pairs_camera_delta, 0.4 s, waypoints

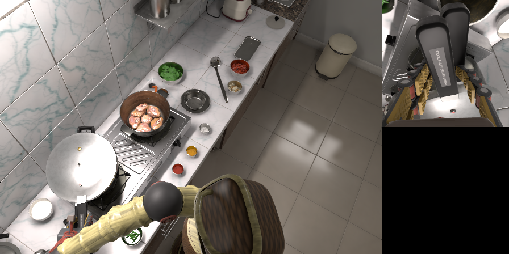R -438 373 1318, -10 -15 98, -99 0 -10, 48. Base. Camera 1618, 4 -52 -85

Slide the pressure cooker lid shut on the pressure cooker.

position x=+4 y=+0 z=+10 rotation rx=+0.3 ry=+2.6 rz=+0.1 grip=-12 | base forward=+0 left=+1 turn_left=+0.0
